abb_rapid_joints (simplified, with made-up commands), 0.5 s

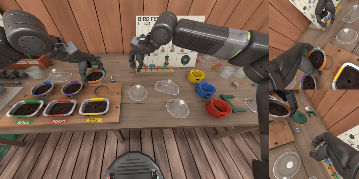R joints 117 31 -93 95 89 -62 33, 561 -31 103, -6 3 -100, 81 59 -3, 21, tips 15 28 125, 23 65 126, 7 65 126, -10 40 66, -21 39 60. L joints 115 55 -83 116 86 -74 38, 493 166 115, -6 -2 -100, -90 44 4, 82, tips 15 3 124, 24 -96 125, 6 -92 125, -10 -43 56, -22 -42 51. Torso joints 163. Base. Camera 175 -3 396, 63 -4 -77, -4 -100 1
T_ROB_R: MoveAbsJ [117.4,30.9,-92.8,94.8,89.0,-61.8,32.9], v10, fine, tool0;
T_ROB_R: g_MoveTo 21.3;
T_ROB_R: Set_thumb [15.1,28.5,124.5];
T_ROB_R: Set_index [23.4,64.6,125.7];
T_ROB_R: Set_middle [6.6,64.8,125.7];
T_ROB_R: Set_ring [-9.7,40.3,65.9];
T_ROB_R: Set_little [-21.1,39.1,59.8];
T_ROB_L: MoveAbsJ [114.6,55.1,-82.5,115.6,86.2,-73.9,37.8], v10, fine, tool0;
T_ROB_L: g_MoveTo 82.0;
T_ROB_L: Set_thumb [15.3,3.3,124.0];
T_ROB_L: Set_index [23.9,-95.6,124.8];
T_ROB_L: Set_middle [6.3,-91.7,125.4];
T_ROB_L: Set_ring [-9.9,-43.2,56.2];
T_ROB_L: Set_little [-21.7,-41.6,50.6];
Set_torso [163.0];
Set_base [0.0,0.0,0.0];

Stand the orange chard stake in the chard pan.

T_ROB_R: MoveAbsJ [119.5,36.6,-97.3,91.8,80.3,-65.9,46.5], v300, fine, tool0;
T_ROB_R: Set_thumb [15.0,28.6,124.6];
T_ROB_R: Set_index [23.4,64.2,125.2];
T_ROB_R: Set_middle [6.6,65.6,125.6];
T_ROB_R: Set_little [-20.9,39.0,59.9];
T_ROB_L: MoveAbsJ [112.3,55.7,-82.8,119.1,85.1,-71.8,38.6], v60, fine, tool0;
T_ROB_L: g_MoveTo 67.5;
T_ROB_L: Set_thumb [15.9,-9.5,125.1];
T_ROB_L: Set_index [23.1,-86.3,125.9];
T_ROB_L: Set_middle [6.2,-88.8,125.3];
T_ROB_L: Set_ring [-10.1,-42.6,56.0];
T_ROB_L: Set_little [-21.4,-41.6,50.5];
Set_base [0.1,0.2,0.0];
